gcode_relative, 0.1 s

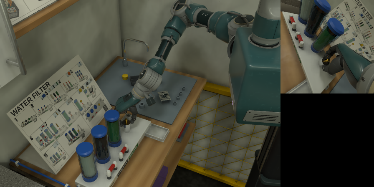R 461 -156 82, 0 1 -100, 95 30 0, 30, tips 15 24 124, 24 69 125, 6 68 125, -10 40 66, -21 39 59. Base. Camera 282 708 962, 10 -76 -64, -99 -12 -2

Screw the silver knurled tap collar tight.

G91 G1 X0.3 Y-0.1 Z0.8 A0.0 B0.0 C-2.1 S14.4
M100 (thumb) 0.0 -1.9 0.1
M100 (index) 0.1 3.1 0.2
M100 (middle) 0.0 2.8 0.2
